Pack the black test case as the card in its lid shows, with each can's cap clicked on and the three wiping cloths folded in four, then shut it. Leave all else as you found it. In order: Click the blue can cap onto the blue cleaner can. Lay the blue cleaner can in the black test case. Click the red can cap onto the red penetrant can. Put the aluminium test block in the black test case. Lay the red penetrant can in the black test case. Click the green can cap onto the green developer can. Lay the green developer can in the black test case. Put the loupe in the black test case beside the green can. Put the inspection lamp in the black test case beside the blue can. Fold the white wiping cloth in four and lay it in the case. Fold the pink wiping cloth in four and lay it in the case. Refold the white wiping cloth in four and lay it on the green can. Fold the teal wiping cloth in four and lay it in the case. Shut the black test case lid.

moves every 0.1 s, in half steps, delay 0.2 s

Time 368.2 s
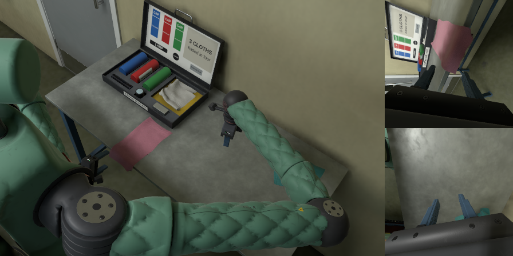C552 R549784453500600500537500593046e589707335 L423824453550537579484593467064e330757505

R556490472500522500500 L511512476526514487500e485534467
R550492475499520499500 L508512479524512488500e481532468
R535492481499514499500 L505508485517510492500e485522476
R523494487500510500500 L503506489510508493500e488514484
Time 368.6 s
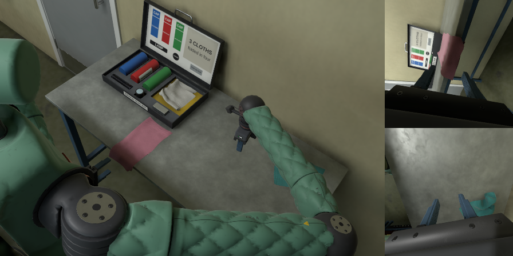C552 R561782447500600500552500586046e590705326 L425828448560516578491599487064e327766497

R510494493 L500502494
R502496496500502500500 L499500499503502497500
hold
L499498499500500500500
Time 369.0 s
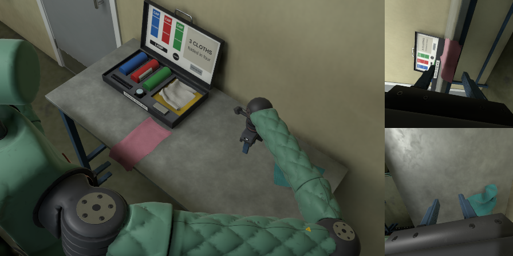C552 R564782445499600500556500583046e590704323 L426829446563511577493599492064e325768495

R497498500
hold
L497498500
R496498501 L497498503
hold
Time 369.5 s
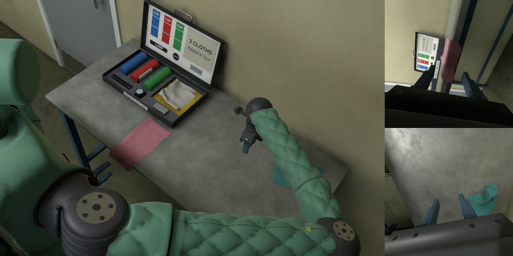C552 R564782445500600500556500583046e590704323 L426829446563511577493599492064e325768495

hold
hold
L501500501501500499497e496502496
L504502504503500497500e490506490
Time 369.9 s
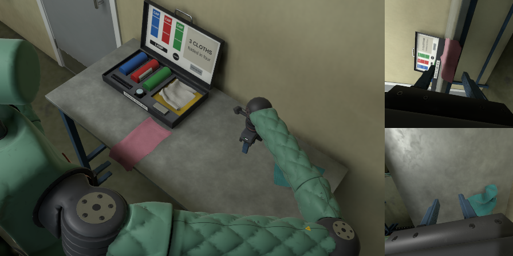C552 R564782446500600500556500583046e590704324 L426829447563511577493599492064e325767495

L508506509504500496500e490508490
L511508514507500496497e492510488
L515510519509500495500e489512483
L518508519507500493500e486514480
